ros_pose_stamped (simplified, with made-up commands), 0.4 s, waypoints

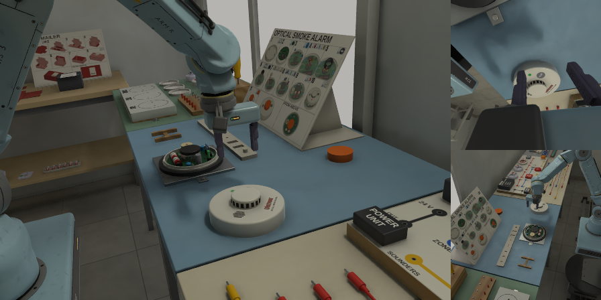R 508 48 95, 1 0 -100, 100 -8 1, 60. Base. Camera 301 -621 384, 28 88 -38, 94 -34 -9
pose: {position: {x: 0.5076, y: 0.0478, z: 0.0954}, orientation: {x: 0.735, y: 0.678, z: 0.002, w: 0.002}}
gripper: {position: 0.0604}
base: {forward: 0.0000, left: 0.0000, turn_left: 0.000}

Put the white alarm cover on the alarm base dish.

pose: {position: {x: 0.4819, y: -0.0495, z: 0.0779}, orientation: {x: 0.747, y: 0.665, z: 0.002, w: 0.001}}
gripper: {position: 0.0609}
base: {forward: 0.0000, left: 0.0001, turn_left: 0.000}
